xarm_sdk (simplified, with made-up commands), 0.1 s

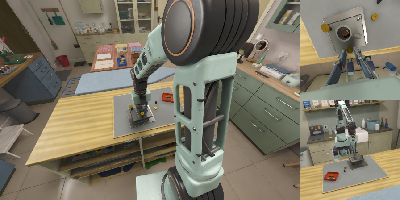R 430 105 121, 0 0 -100, 19 -98 0, 29. Base. Camera 2 122 649, 71 -11 -69, -16 -99 0
arm.set_servo_cartesian([429.6, 105.1, 121.1, -179.8, -0.3, 11.2])
arm.set_gripper_position(176)
base.move(0.0, 0.0, 0.0)

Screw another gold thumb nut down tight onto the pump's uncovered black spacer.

arm.set_servo_cartesian([431.3, 99.7, 121.0, -179.6, 0.0, 11.1])
base.move(0.0, 0.1, 0.0)
